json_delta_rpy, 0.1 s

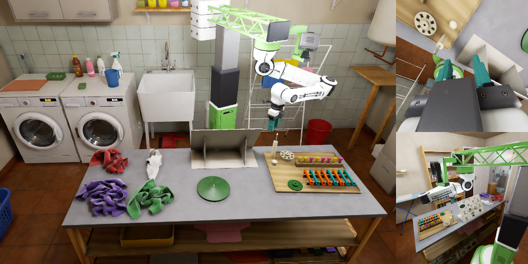R 565 -69 282, 0 0 -100, 33 -94 1, 44. Base. Camera 1477 -1005 1074, -74 37 -56, 44 90 0

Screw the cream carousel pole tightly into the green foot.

{"arm": {"position": {"x": -6.8, "y": 18.4, "z": -12.1}, "rotation": {"roll": 0.1, "pitch": 0.1, "yaw": 3.8}}}
